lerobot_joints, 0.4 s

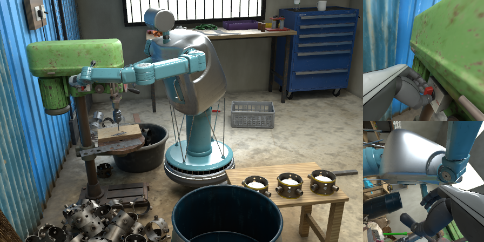R joints -44 38 48 114 -29 96 41, 256 -334 269, 46 73 -50, -30 66 69, 50, tips 15 14 124, 21 79 125, 4 79 126. L joints 112 8 -90 55 140 -44 5, 668 -124 382, -48 -66 -58, -80 60 -2, 13, tips 15 -32 124, 21 -59 125, 5 -61 125. Torso joints 46. Base. Camera 1140 1700 897, -47 -79 -38, -85 52 -4
{"right_j1.pos": -44.1, "right_j2.pos": 38.5, "right_j3.pos": 48.2, "right_j4.pos": 113.5, "right_j5.pos": -28.9, "right_j6.pos": 96.3, "right_j7.pos": 40.8, "right_grip.pos": 52, "right_thumb_x.pos": 15.3, "right_thumb_y.pos": 14.4, "right_thumb_z.pos": 124.1, "right_index_x.pos": 21.2, "right_index_y.pos": 78.7, "right_index_z.pos": 125.3, "right_middle_x.pos": 4.0, "right_middle_y.pos": 79.3, "right_middle_z.pos": 125.5, "left_j1.pos": 112.4, "left_j2.pos": 8.4, "left_j3.pos": -89.6, "left_j4.pos": 54.7, "left_j5.pos": 139.8, "left_j6.pos": -44.0, "left_j7.pos": 4.6, "left_grip.pos": 13, "left_thumb_x.pos": 15.0, "left_thumb_y.pos": -32.2, "left_thumb_z.pos": 123.9, "left_index_x.pos": 21.3, "left_index_y.pos": -59.2, "left_index_z.pos": 125.3, "left_middle_x.pos": 4.6, "left_middle_y.pos": -60.9, "left_middle_z.pos": 125.2, "t1.pos": 46.0, "forward.pos": 0.0, "left.pos": 0.0, "turn_left.pos": 0.0}

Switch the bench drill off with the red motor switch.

{"right_j1.pos": -44.0, "right_j2.pos": 38.5, "right_j3.pos": 48.2, "right_j4.pos": 113.5, "right_j5.pos": -29.0, "right_j6.pos": 96.3, "right_j7.pos": 40.8, "right_grip.pos": 52, "right_thumb_x.pos": 15.5, "right_thumb_y.pos": 14.4, "right_thumb_z.pos": 124.1, "right_index_x.pos": 21.7, "right_index_y.pos": 79.2, "right_index_z.pos": 125.7, "right_middle_x.pos": 4.0, "right_middle_y.pos": 79.3, "right_middle_z.pos": 125.6, "left_j1.pos": 112.3, "left_j2.pos": 8.4, "left_j3.pos": -89.4, "left_j4.pos": 54.9, "left_j5.pos": 139.9, "left_j6.pos": -44.1, "left_j7.pos": 4.3, "left_grip.pos": 51, "left_thumb_x.pos": 14.7, "left_thumb_y.pos": -12.7, "left_thumb_z.pos": 124.0, "left_index_x.pos": 21.3, "left_index_y.pos": -82.5, "left_index_z.pos": 124.2, "left_middle_x.pos": 4.6, "left_middle_y.pos": -79.4, "left_middle_z.pos": 125.2, "t1.pos": 46.1, "forward.pos": 0.0, "left.pos": 0.0, "turn_left.pos": 0.0}
